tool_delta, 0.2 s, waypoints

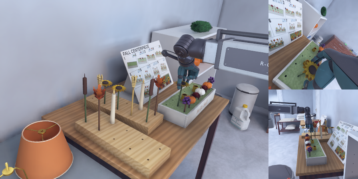R 259 395 943, -1 100 1, 56 -1 83, 60, tips 15 8 122, 24 82 123, 6 83 123, -8 30 73, -18 32 66. Base. Camera 579, 4 42 90, 100 -9 0

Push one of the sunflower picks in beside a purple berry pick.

R502501513500500500484t500503500i499497500m500499500r500499500l501500501 B500500500
